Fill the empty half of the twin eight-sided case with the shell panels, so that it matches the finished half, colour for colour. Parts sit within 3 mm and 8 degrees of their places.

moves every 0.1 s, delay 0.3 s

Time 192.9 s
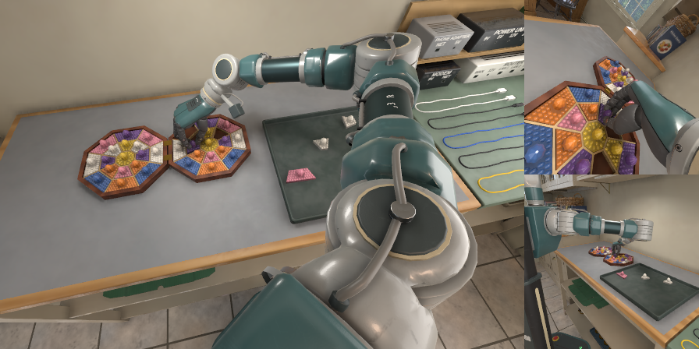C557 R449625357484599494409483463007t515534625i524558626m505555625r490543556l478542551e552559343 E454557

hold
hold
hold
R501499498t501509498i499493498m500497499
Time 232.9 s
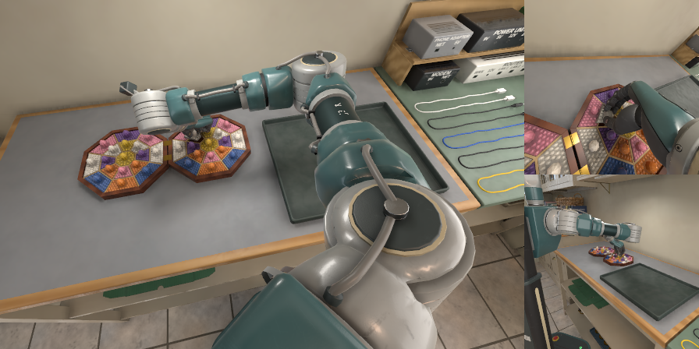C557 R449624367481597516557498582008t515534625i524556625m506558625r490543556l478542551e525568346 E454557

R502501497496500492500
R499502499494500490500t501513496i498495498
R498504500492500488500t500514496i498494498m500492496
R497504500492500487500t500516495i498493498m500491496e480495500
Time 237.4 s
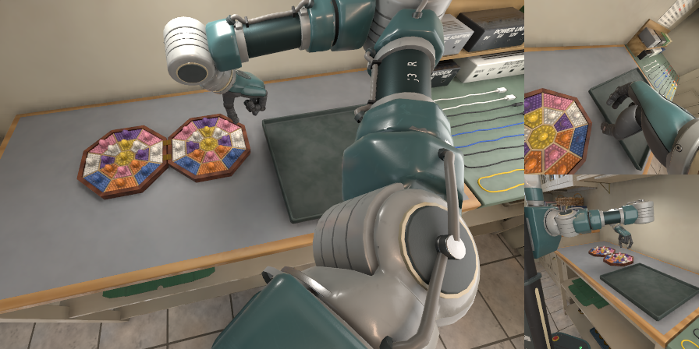C557 R488597356500600500576500565036t515521625i524572625m506572625r490540566l479539560e550538343 E454557

done
